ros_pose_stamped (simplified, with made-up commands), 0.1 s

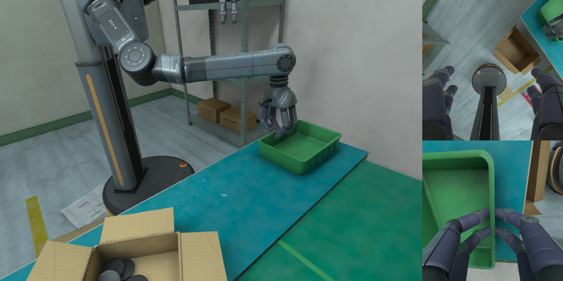R 713 -384 45, 7 -4 -100, -70 71 -8, 0, tips 22 -9 175, 22 8 175, -22 8 175, -22 -9 175. L 534 -44 409, 0 0 -100, 0 -100 0, 151, tips 22 88 176, 22 -88 176, -22 -88 176, -22 88 176. Camera 563 -1158 467, -11 86 -50, 99 9 -6
right_pose: {position: {x: 0.7127, y: -0.3843, z: 0.0453}, orientation: {x: -0.381, y: 0.924, z: -0.032, w: 0.023}}
right_gripper: {position: 0.0000}
right_thumb: {thumb_x: 0.0223, thumb_y: -0.0092, thumb_z: 0.1752}
right_index: {index_x: 0.0221, index_y: 0.0082, index_z: 0.1748}
right_middle: {middle_x: -0.0221, middle_y: 0.0079, middle_z: 0.1750}
right_ring: {ring_x: -0.0221, ring_y: -0.0094, ring_z: 0.1755}
left_pose: {position: {x: 0.5344, y: -0.0436, z: 0.4094}, orientation: {x: 1.000, y: 0.001, z: -0.001, w: 0.000}}
left_gripper: {position: 0.1513}
left_thumb: {thumb_x: 0.0221, thumb_y: 0.0876, thumb_z: 0.1759}
left_index: {index_x: 0.0221, index_y: -0.0876, index_z: 0.1759}
left_middle: {middle_x: -0.0221, middle_y: -0.0876, middle_z: 0.1759}
left_ring: {ring_x: -0.0221, ring_y: 0.0877, ring_z: 0.1759}

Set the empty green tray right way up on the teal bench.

right_pose: {position: {x: 0.7125, y: -0.3839, z: 0.0471}, orientation: {x: -0.381, y: 0.924, z: -0.032, w: 0.024}}
right_thumb: {thumb_x: 0.0223, thumb_y: -0.0108, thumb_z: 0.1753}
right_index: {index_x: 0.0221, index_y: 0.0098, index_z: 0.1749}
right_middle: {middle_x: -0.0221, middle_y: 0.0094, middle_z: 0.1750}
right_ring: {ring_x: -0.0221, ring_y: -0.0110, ring_z: 0.1756}
left_pose: {position: {x: 0.5343, y: -0.0436, z: 0.4095}, orientation: {x: 1.000, y: 0.001, z: -0.001, w: 0.000}}
